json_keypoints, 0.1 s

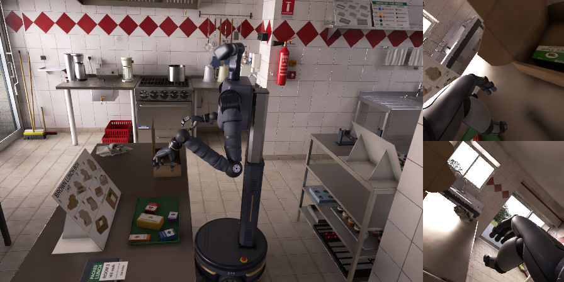R 365 -304 1002, 66 11 -74, 73 12 67, 35, tips 15 22 124, 21 73 125, 4 72 125, -13 73 122, -28 75 109. L 401 349 1008, 2 8 -100, -96 28 0, 65, tips 15 -7 125, 24 -87 126, 6 -87 125, -10 -40 66, -21 -40 59. Base. Camera 127 1734 1740, 2 -92 -38, -100 -4 3
{"right": {"points": [285.7, -316.7, 1091.0, 344.7, -307.1, 983.3, 385.3, -300.2, 1020.5], "thumb": [14.5, 21.9, 124.1], "index": [21.2, 72.6, 125.1], "middle": [4.0, 72.2, 125.2], "ring": [-12.5, 73.3, 122.0], "little": [-27.8, 74.9, 109.2]}, "left": {"points": [398.3, 340.2, 1127.4, 359.9, 361.0, 1007.8, 441.9, 337.5, 1007.8], "thumb": [15.3, -6.7, 124.6], "index": [23.9, -86.9, 125.5], "middle": [6.4, -87.0, 125.3], "ring": [-10.2, -39.8, 66.4], "little": [-21.3, -39.5, 59.2]}, "base": [0.0, 0.0, 0.000]}

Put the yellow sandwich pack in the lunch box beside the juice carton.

{"right": {"points": [286.0, -316.8, 1090.7, 345.0, -307.1, 983.0, 385.6, -300.3, 1020.2], "thumb": [14.6, 21.7, 124.1], "middle": [4.0, 72.0, 124.6], "ring": [-12.5, 73.3, 121.9], "little": [-28.0, 75.0, 109.2]}, "left": {"points": [399.1, 340.3, 1124.7, 363.5, 379.7, 1008.9, 442.3, 346.4, 1005.0], "thumb": [15.3, -6.3, 124.5], "index": [23.9, -87.0, 125.5], "middle": [6.4, -86.4, 125.4], "ring": [-10.3, -39.8, 66.4], "little": [-21.0, -39.6, 59.2]}, "base": [0.2, 0.0, 0.000]}
